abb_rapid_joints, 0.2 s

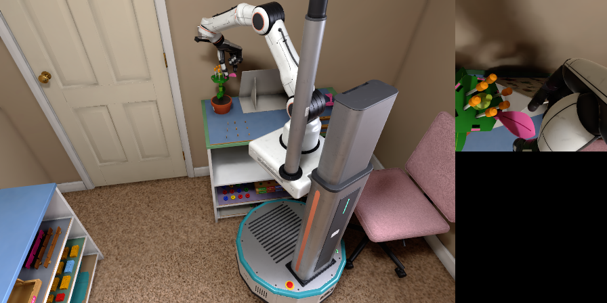R joints -7 34 79 -63 88 58, 686 -49 1047, -24 -2 -97, 35 -93 -7, 32, tips 21 29 177, 21 104 178, 9 61 104, -14 59 91, -31 57 82. Torso joints 576. Base. Camera -574 730 1766, 64 -37 -67, -53 -85 -4
MoveAbsJ [-6.7,33.7,79.2,-62.6,87.8,58.3], vmax, fine, tool0;
g_MoveTo 31.9;
Set_thumb [20.7,29.2,176.8];
Set_index [21.4,103.6,178.4];
Set_middle [9.0,61.1,103.7];
Set_ring [-14.2,58.6,91.1];
Set_little [-31.4,57.2,81.8];
Set_torso [576.1];
Set_base [0.0,0.0,0.0];

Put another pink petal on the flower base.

MoveAbsJ [-7.1,27.9,85.0,-62.6,87.9,57.9], vmax, fine, tool0;
g_MoveTo 33.4;
Set_thumb [21.6,28.2,176.8];
Set_index [21.4,104.5,178.4];
Set_middle [8.9,61.5,104.8];
Set_ring [-14.3,58.1,92.5];
Set_little [-31.2,57.4,82.4];
Set_base [0.1,0.0,0.0];
